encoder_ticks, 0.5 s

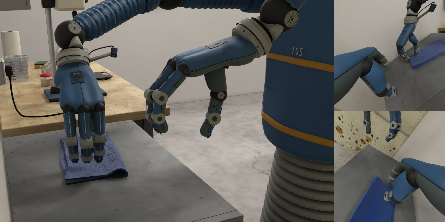R joints 97 -1 48 36 -14 -55 -71, 833 55 71, 0 0 -100, 13 99 0, 40, tips 27 42 198, 37 107 200, 7 108 199, -22 109 194. L joints 148 13 4 128 -2 31 -16, 672 256 176, 25 -4 -97, -96 14 -26, 91, tips 26 -16 198, 37 -133 199, 7 -133 199, -22 -133 194. Torso joints 334. Camera 1041 1042 457, -37 -88 -28, -92 39 -2
3149,2041,2597,2463,1887,1425,1237,40,27,42,198,37,107,200,7,108,199,-22,109,194,3732,2197,2095,3507,2025,2400,1867,91,26,-16,198,37,-133,199,7,-133,199,-22,-133,194,334

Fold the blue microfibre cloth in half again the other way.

3105,2029,2595,2425,1889,1431,1210,40,27,41,198,37,108,200,7,107,199,-22,109,194,3732,2197,2095,3507,2025,2400,1867,90,26,-16,198,37,-133,199,7,-132,199,-22,-133,194,334
